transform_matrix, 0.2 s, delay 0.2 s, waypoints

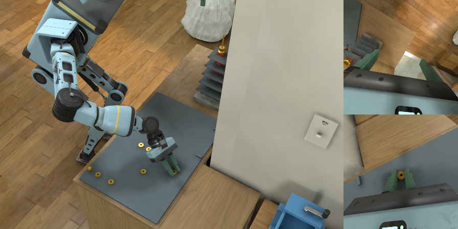R 633 -530 783, 63 -37 -68, -51 -86 0, 20. L 566 162 1130, 0 0 -100, 0 100 0, 110. Base. Camera 854 -1401 2143, -17 64 -75, 96 29 2
right matrix: 0.583 -0.508 0.634 0.633 -0.344 -0.862 -0.374 -0.530 0.736 0.000 -0.677 0.783; gripper: 0.020
left matrix: -1.000 0.001 -0.001 0.566 0.001 1.000 -0.001 0.162 0.001 -0.001 -1.000 1.130; gripper: 0.110
base: 0.000 0.000 0.000

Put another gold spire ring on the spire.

right matrix: 0.592 -0.500 0.632 0.633 -0.340 -0.866 -0.367 -0.529 0.731 0.002 -0.683 0.795; gripper: 0.012
left matrix: -1.000 0.000 0.000 0.566 0.000 1.000 0.000 0.162 0.000 0.000 -1.000 1.130
